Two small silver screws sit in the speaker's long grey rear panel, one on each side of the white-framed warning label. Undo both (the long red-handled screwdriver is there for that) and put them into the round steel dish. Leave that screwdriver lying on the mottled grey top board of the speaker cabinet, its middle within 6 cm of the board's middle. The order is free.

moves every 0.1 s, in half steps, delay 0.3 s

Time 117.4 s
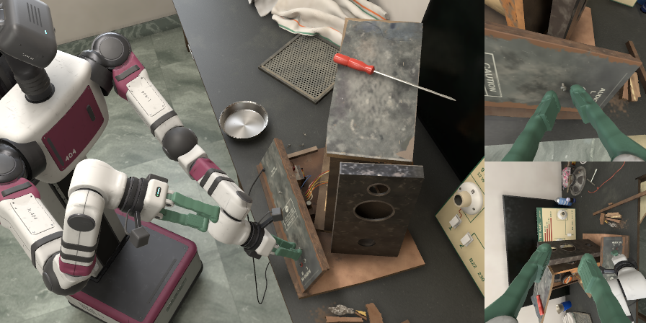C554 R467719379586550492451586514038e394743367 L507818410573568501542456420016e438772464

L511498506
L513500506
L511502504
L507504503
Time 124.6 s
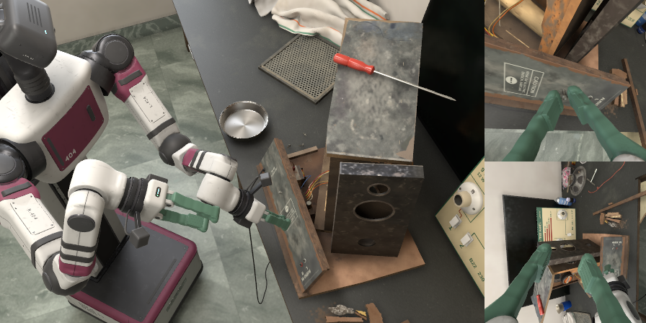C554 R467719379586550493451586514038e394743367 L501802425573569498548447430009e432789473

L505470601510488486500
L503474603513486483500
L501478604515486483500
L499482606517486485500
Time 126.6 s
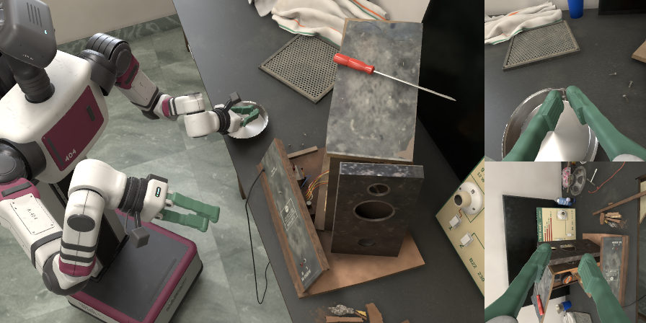C554 R467719379586550493451586514038e394743367 L482816526566548558568495427007e408813535

hold
hold
L500502500498500500500
L498518502491498508500
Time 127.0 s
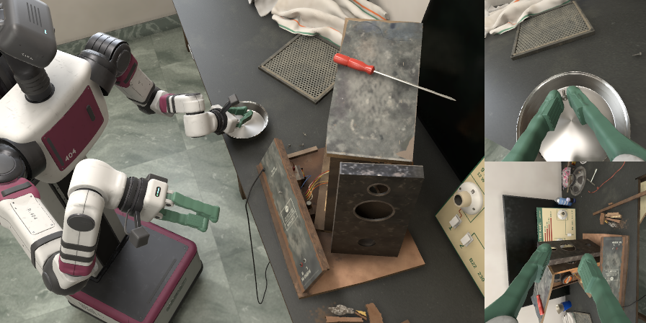C554 R467719379586550492451586514038e394743367 L478822530560552561570502428007e404812539

L498536502484498515500
L500540502484498515500
L498532502486498513510
L498516500491500508509
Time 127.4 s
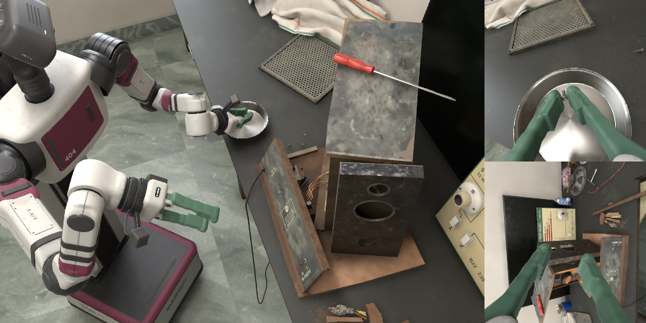C554 R467719379586550492451586514038e394743367 L478825530558557559570502429007e406811541

hold
hold
hold
hold
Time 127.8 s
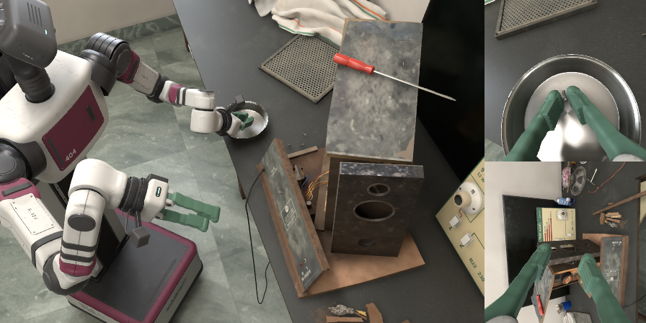C554 R467719379586550492451586514038e394743367 L478831531553565554571502429007e410808547

hold
hold
hold
L499472496510502490500
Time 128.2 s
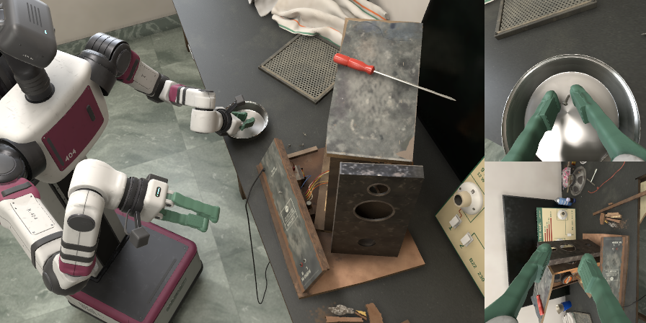C554 R467719379586550492451586514038e394743367 L478831531553565554571501429016e410808547

L500442488519502480500
L512428465512504477500
L530426442502506477500
L539432428494508481500
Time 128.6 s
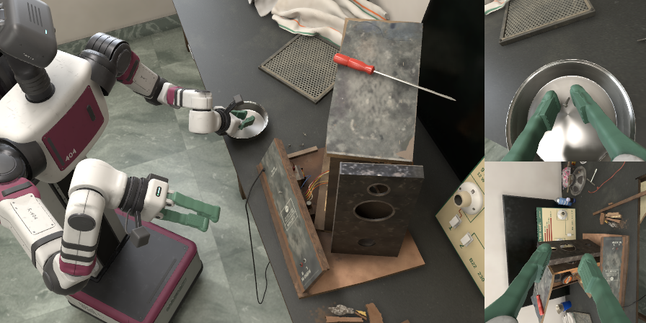C554 R468719380586550492451586513038e394743367 L478826530557560557570501429016e409809545

L538436422489510486500
L534436418488512488500
L527436416488516492500
L518442411489518498500
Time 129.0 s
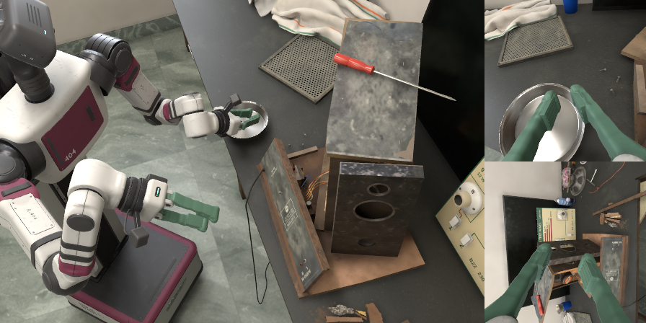C554 R467719379586550492451586514038e394743367 L484811517567551553566491425016e410814529

L513454406488522502500
L510474399489524508500
L509494395490526512500
L507516395486526513500
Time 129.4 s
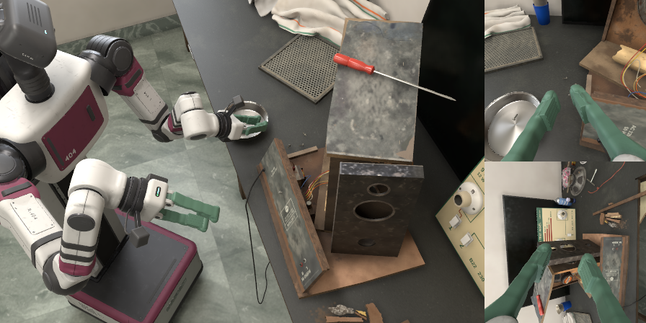C554 R467719379586550492451586514038e394743367 L489798497575553540556482419016e418812511

L507534397484524513500
L506550403480518514500
L509556415478512512500
L511556437483508507500
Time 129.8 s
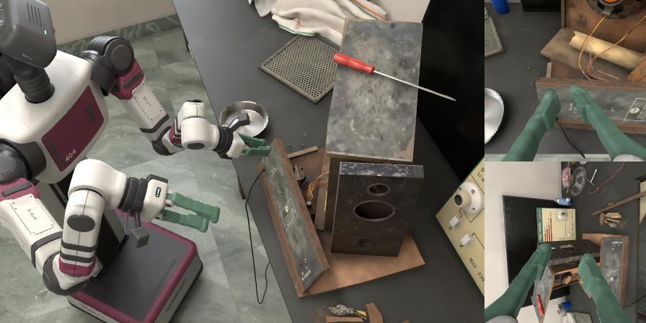C554 R467719379586550492451586514038e394743367 L491798474575562521542478412016e421808496

L513552461491504504500
L512544477
L512536486
L510528490
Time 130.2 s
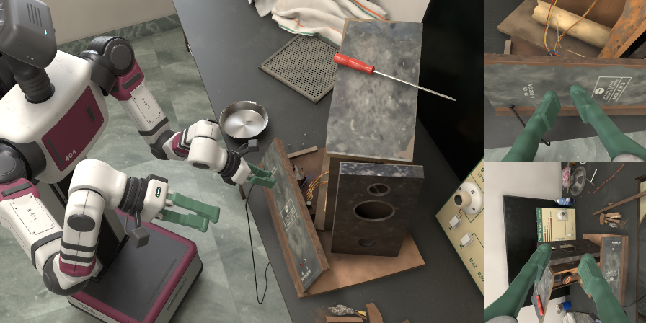C554 R467719379586550492451586514038e394743367 L494810457572569507537471412016e421807491

L509520494
L504512497
L500504500
hold
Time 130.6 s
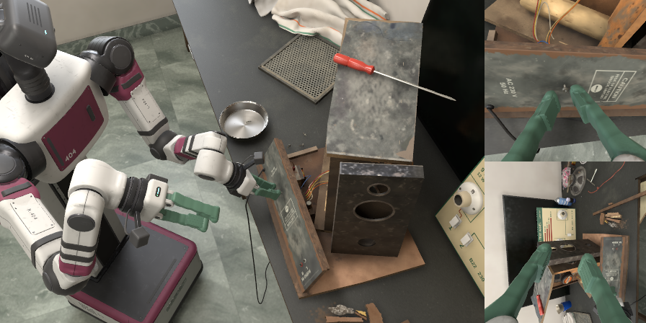C554 R467719379586550492451586514038e394743367 L496817454571570506537470412016e420807491

hold
L506502501
L511506504
L513506504
L511504502
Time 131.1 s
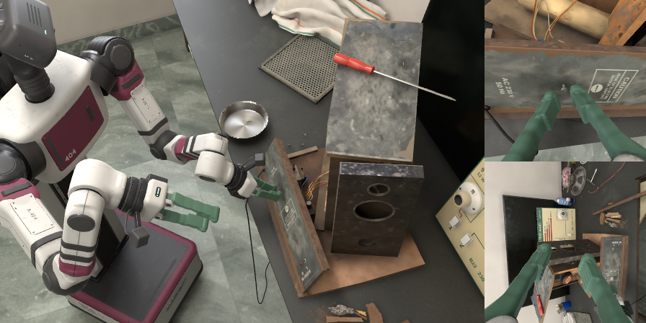C554 R467719379586550492451586514038e394743367 L497818454571570506537470412016e420807491

L507504503
L504504501
hold
hold
